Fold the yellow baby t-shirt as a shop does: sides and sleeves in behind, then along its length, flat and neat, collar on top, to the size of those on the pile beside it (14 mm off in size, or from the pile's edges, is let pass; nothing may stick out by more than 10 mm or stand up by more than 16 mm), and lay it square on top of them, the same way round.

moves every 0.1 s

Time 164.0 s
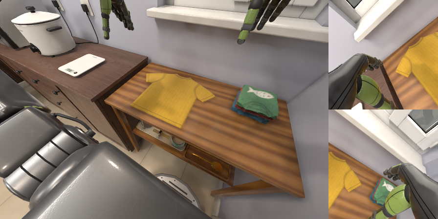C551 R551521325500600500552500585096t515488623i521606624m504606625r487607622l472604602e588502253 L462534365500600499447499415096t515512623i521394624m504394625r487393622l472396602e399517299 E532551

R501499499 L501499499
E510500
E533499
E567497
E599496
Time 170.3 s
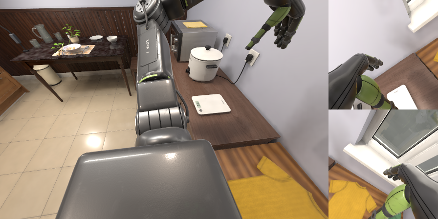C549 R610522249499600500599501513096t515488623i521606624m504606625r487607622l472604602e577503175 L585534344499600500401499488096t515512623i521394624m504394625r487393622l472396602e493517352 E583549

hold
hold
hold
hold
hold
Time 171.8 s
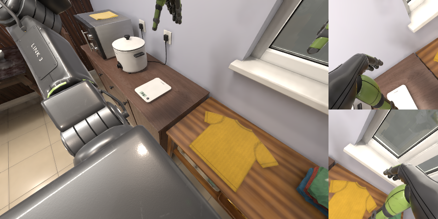C553 R572521313500600500569501572096t515488623i521606624m504606625r487607622l472604602e592501234 L493533371500600499430499429096t515512623i521394624m504394625r487393622l472396602e417516320 E545553

E346516
E357515
E376513
E403510
E436507
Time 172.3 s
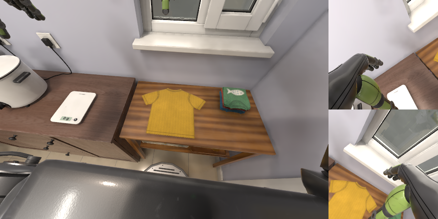C557 R500519338500600499507501600096t515488623i521606624m504606625r487607622l472604602e566500291 L402531333500600499492499400096t515512623i521394624m504394625r487393622l472396602e377514244 E504557

hold
hold
hold
hold
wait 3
R501500498
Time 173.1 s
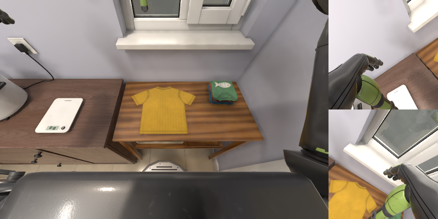C557 R492519338500600499499501600096t515488623i521606624m504606625r487607622l472604602e561500296 L394531325500600499500499400096t515512623i521394624m504394625r487393622l472396602e376514235 E500557

R499502498499499501500
R495507497496499503500
R490512495493498506500
R486517493491497508500e499509506
R482521490488496510500e500511507
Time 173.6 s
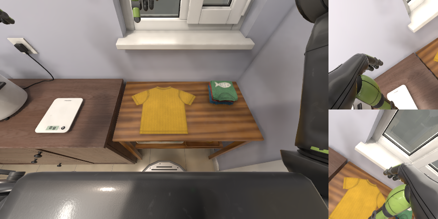C557 R486526335491599487495512599096t515488623i521606624m504606625r487607622l472604602e561503298 L394531325500600499500499400096t515512623i521394624m504394625r487393622l472396602e376514235 E500557

R478524486485496513500e500516510
R474526482482497516500e500520512
R472526478478498517500e499523513
R470524474474498519500e499527514
R468520471470500521500e500530514
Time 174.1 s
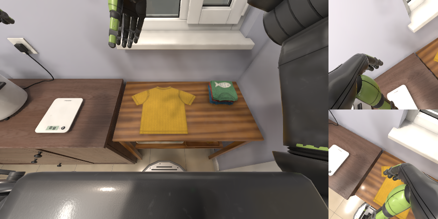C557 R471538324467582453482543588096t515488623i521606624m504606625r487607622l472604602e561514305 L395531325500600499500499400096t515512623i521394624m504394625r487393622l472396602e376514235 E500557

R468514468466502522500e499535514
R469507467462504522500e500536512
R472501470458506522500e500540511
R475493476454508521500e502544509
R478487484450510520500e501547507
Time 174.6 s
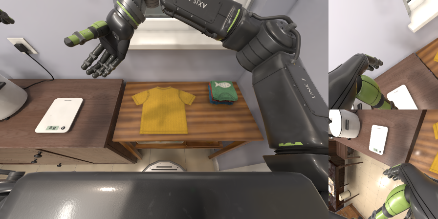C557 R451537306438502422460585534096t515488623i521606624m504606625r487607622l472604602e562534311 L395531325500600499500499400096t515512623i521394624m504394625r487393622l472396602e376514234 E500557

R482483494445511518500e500550504
R488484507442512515500e501550501
R492488519439512512500e499551498
R496496530437511509500e500551494
R499509537436509507500e499550491
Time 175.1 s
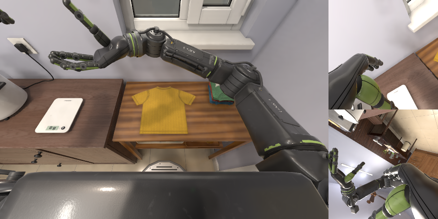C557 R445529318435426485440563452096t515488623i521606624m504606625r487607622l472604602e562561311 L395531325500600499500499400096t515512623i521394624m504394625r487393622l472396602e376514234 E500557

R501522540435508505500e500550487
R501537539435507502500e500548484
R500550534435505499500e500544482
R499562525436502496500e501539482
R498571514437501493500e502533482
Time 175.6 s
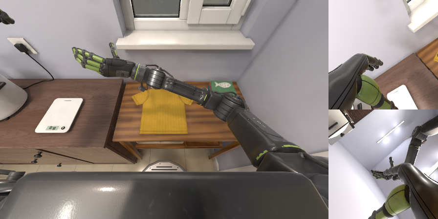C557 R445556340435467569433481428096t515488623i521606624m504606625r487607622l472604602e563585302 L395531325501600499500499400096t515512623i521394624m504394625r487393622l472396602e376514234 E500557

R497574500440500489500
R498569488446498486500
R502563480453498483500
R507554476460499482500e505502498
R511547474465500481500e505500500
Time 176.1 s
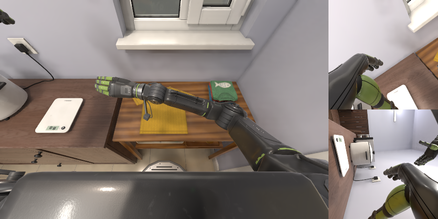C557 R445595331438551559422449462096t515488623i521606624m504606625r487607622l472604602e566593297 L395531325500600499500499400096t515512623i521394624m504394625r487393622l472396602e376514235 E500557

R515541473469500480500
R520535474472501480500
R523531475475503481500
R524526476478503481500e504492504
R524522477481503482500e504490506
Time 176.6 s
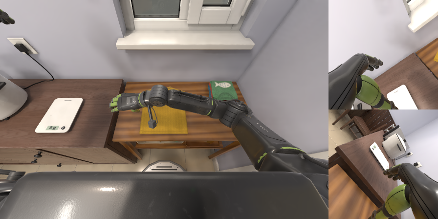C557 R456614318463588529407466485096t515488623i521606624m504606625r487607622l472604602e569591299 L395531325500600499500499400096t515512623i521394624m504394625r487393622l472396602e376514235 E500557

R524518479484504483500e504491505
R524515481486504485500
R522511483488503486500
R520509485491503488500
R517507488493503490500
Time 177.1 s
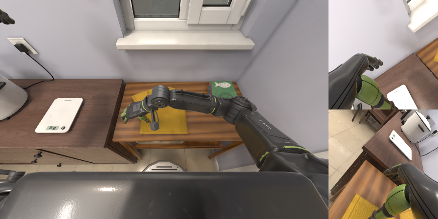C557 R470623306492600505400493498096t515488623i521606624m504606625r487607622l472604602e572587300 L394531325500600499500499400096t515512623i521394624m504394625r487393622l472396602e376514235 E500557

R514504491494502492500
R510502493496501494500
R506501495498501497500
hold
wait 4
R501498499
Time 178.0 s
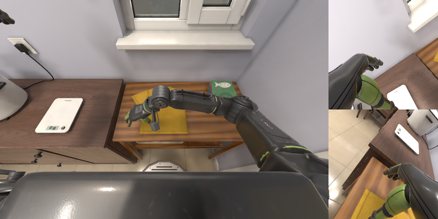C557 R474624304500600500400500500096t515488623i521606624m504606625r487607622l472604602e572586301 L394531325500600499500499400096t515512623i521394624m504394625r487393622l472396602e376514235 E500557

hold
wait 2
L501499499
L498501499
L492504498500500499500
L486509498500501497500
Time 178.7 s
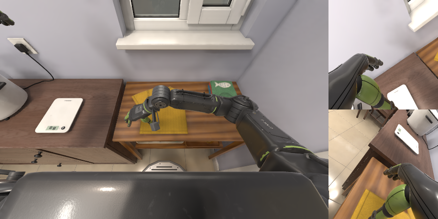C557 R474624304500600500400500500096t515488623i521606624m504606625r487607622l472604602e572586301 L393532325501600499500499400096t515512623i521394624m504394625r487393622l472396602e375516234 E500557

L480515498500502496500e492520497
L475522498499502496500e492523497
L473529498499503496500e491529499
L474537500499505495500e491534500
L477545503499507494500e492539504
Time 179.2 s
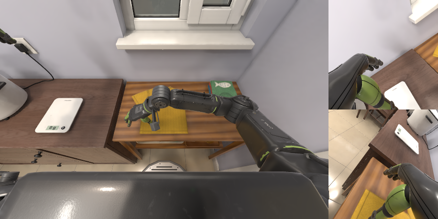C557 R474624304500600500400500500096t515488623i521606624m504606625r487607622l472604602e572586301 L380546325510599498494498400096t515512623i521394624m504394625r487393622l472396602e371530234 E500557

L482553506499510493500e493546510
L491560510499512493500
L502564515499514494500
L513567519499517495500e505545525
L526565524501520496500e510546530
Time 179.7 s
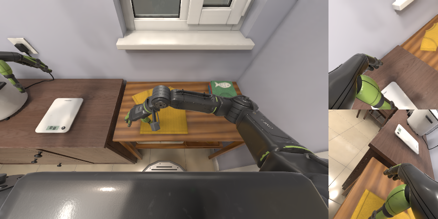C557 R474624304500600500400500500096t515488623i521606624m504606625r487607622l472604602e573586301 L378580331522597492469499405096t515512623i521394624m504394625r487393622l472396602e370556243 E500557

L539564527502523496500e515544536
L550559529502525497500e519536541
L558551530503526499500e524531544
L564543529505527501500e527525544
R501499498 L568536527506528502500e530519544
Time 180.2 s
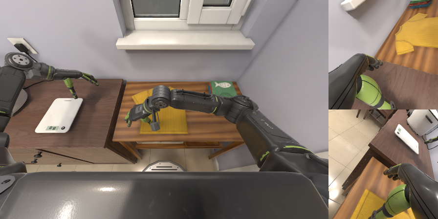C558 R474624304500600500400500500096t515488623i521606624m504606625r487607622l472604602e573586300 L405612347520597485428504430096t515512623i521394624m504394625r487393622l472396602e381575265 E500557

L568527524507528503500e532513543
L566520521508527503500e532507540
L561514517508525504500e532503536
L555510514508523504500e531500532
L548506511507520504500e528497527
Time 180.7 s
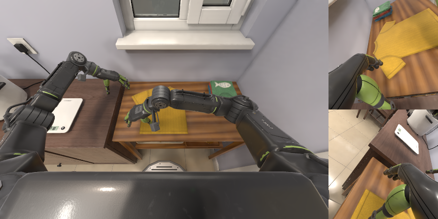C558 R474624303500600500400500500096t515488623i521606624m504606625r487607622l472604602e572586300 L439623358507599492403505475096t515512623i521394624m504394625r487393622l472396602e398579286 E500557

L540503508506517504500e524495523
L532501506506514504500e520495518
L524499504505511503500e516496513
L515499502503507502500e511498508
L507499500e505499504
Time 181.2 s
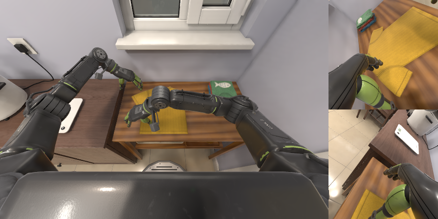C558 R473624303500600500400500500096t515488623i521606624m504606625r487607622l472604602e572586300 L454625362500600500400500499096t515512623i521394624m504394625r487393622l472396602e408577295 E500557

hold
hold
hold
hold
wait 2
L501498498
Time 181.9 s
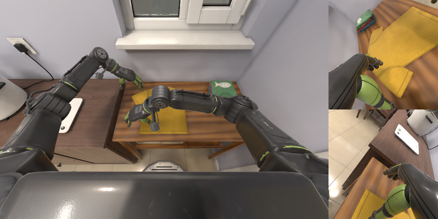C558 R473624303500600500400500500096t515488623i521606624m504606625r487607622l472604602e572586300 L454624362500600500400500499096t515512623i521394624m504394625r487393622l472396602e408576295 E500557

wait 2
L501498499
hold
Rt500504501i500496501m500496500r500496500l500497502 L501499499t500496501i500504501m500504500r500504500l500503502
R501503499t500511503i500495502m500497501 L501502499t500489503i500505502m500503501
R500507499t500503501i500495501m500496500r500496500 L501506499t500497501i500505501m500504500r500504500
R500509499t500505500i500495500m500496500r500495500l500496502 L501509499t500495500i500505500m500504500r500505500l500504502
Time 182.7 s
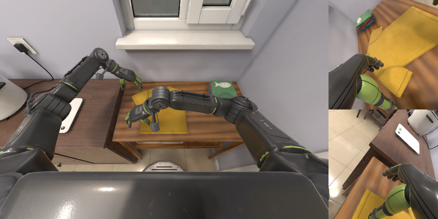C558 R473626303500600500400500500092t515495625i521601626m504603626r488602622l472602604e572587300 L454625362500600500400500499092t515505625i521399626m504397626r488397622l472399604e408577295 E500557

R500510499500500500500t500508499i500490499m500491499r500490500l501492504 L500511498t500492499i500510499m500509499r500510500l501508504
R500512499t500509500i500490500m500488500r500488500l501491504 L500512498t500491500i500510500m500512500r500512500l501509504
R500513499t500510500i500489500m500488500r500488500l500492503 L500513499t500491500i500511500m500512500r500512500l500508503
R500513499t500511500i500494500m500488500r500488500l500489502 L500513499t500489500i500506500m500512500r500512500l500511502
R500513499t500510500i500491500m500488500r500491500l500487501 L500512499t500490500i500509500m500512500r500509500l500513501
